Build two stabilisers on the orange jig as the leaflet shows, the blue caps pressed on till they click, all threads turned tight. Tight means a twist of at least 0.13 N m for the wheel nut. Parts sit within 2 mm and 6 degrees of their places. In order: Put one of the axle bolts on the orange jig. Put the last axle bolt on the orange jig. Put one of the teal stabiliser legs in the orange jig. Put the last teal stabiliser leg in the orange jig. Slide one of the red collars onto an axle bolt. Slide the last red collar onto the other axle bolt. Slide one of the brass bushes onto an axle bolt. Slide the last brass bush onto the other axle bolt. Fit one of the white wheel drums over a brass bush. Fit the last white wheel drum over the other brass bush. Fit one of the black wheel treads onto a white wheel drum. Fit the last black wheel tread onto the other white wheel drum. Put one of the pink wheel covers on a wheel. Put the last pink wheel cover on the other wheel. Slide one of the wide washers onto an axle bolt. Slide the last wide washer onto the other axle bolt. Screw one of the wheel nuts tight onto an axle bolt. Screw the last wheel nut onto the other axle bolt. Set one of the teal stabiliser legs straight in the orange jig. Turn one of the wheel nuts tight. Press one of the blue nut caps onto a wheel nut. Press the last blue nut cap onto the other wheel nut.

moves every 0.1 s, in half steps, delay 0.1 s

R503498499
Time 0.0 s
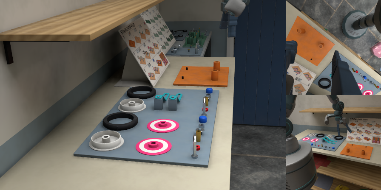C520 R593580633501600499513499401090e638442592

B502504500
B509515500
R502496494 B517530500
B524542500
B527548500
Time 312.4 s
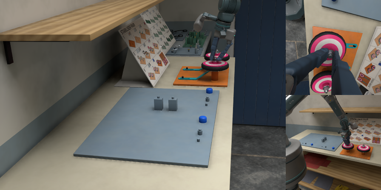C520 R577610651477597510411475539015e622469598

R504498500500524500500
R504498500500524500500
R503498499500524500500
R503498499501524498500
R504498500501530498500
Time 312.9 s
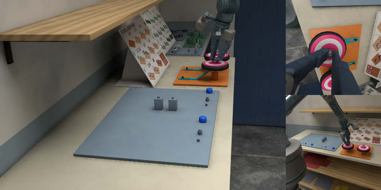C520 R578610652481597515424476560015e620468597

R506498502500546500500
R506498502500552500500
R504498500500548500500
R504498500500534500500
R501496498500492500500
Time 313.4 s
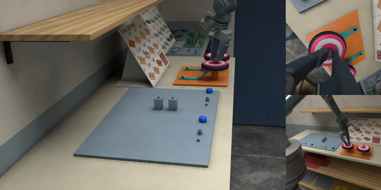C520 R578610652488597521449476582015e618468595

hold
R501498498
hold
hold
R503498499500508500500
R503498499500516500500
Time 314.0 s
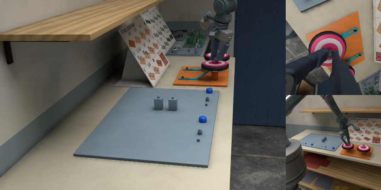C520 R578610652487597521443476579015e618468595

R503498499500518500500
R503498499500518500500
R501498498500498500500
hold
hold
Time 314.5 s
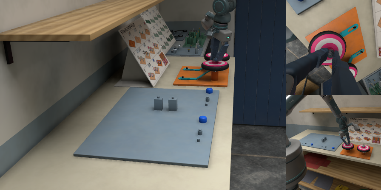C520 R579610652489597522450476583015e618468594

R501498498
hold
R501498498500500500511
hold
hold
hold
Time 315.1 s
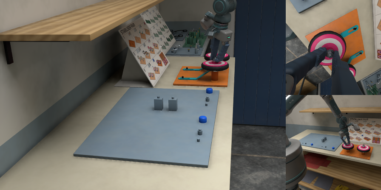C520 R578610652488597522447475581026e618468594

R504492498
R503482499
R499472497498494499509
R495468482490476493500
R492470464483456489500
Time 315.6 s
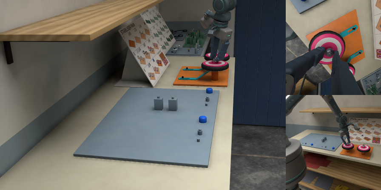C520 R578607652489597521446476581028e618467594

R491482451482440484500
R490494446483432482500
R489506443486428481500
R488510445489428484500
R490512446495428490500
